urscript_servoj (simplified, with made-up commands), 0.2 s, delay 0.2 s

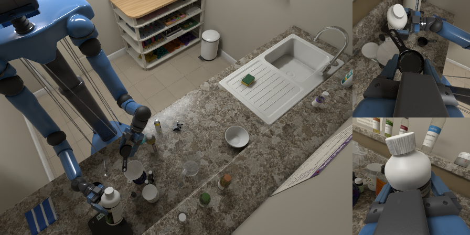R joints 2 23 68 90 -28 -118, 777 -129 167, 89 45 2, 39 -79 48, 89. L joints 2 33 98 51 -106 -50, 620 69 261, 21 -74 -64, -96 -28 1, 67. Torso joints 761. Base. Camera 1105 78 1215, -43 28 -86, 60 80 -4
right: servoj([0.0273, 0.4099, 1.1822, 1.5764, -0.4924, -2.0626])
right: rq_move(15)
left: servoj([0.0363, 0.5735, 1.7075, 0.8875, -1.8577, -0.8676])
left: rq_move(73)
set_torso([0.761])
set_base([0.000, 0.000, 0.0000])

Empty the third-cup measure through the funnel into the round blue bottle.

right: servoj([0.0274, 0.4079, 1.1867, 1.5801, -0.4928, -2.0688])
right: rq_move(30)
left: servoj([0.0311, 0.6737, 1.4637, 0.8173, -1.7003, -0.9266])
left: rq_move(77)
set_base([0.000, 0.000, 0.0001])
